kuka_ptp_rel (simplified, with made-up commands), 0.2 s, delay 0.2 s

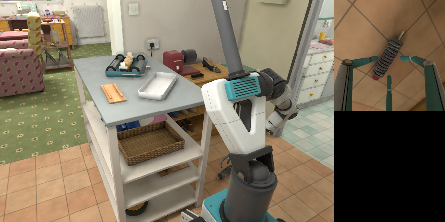R joints 50 57 -85 78 26 -21 50, 507 -424 73, 22 5 -97, 95 22 23, 74, tips 0 -44 200, 38 22 199, -38 21 199. Torso joints 13. Base. Camera -391 587 1245, 77 -42 -49, -47 -88 2

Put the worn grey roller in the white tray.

PTP_REL {A1 0.54, A2 -1.71, A3 -1.04, A4 -2.95, A5 0.83, A6 1.31, A7 -0.38}
GRIP(74.7)
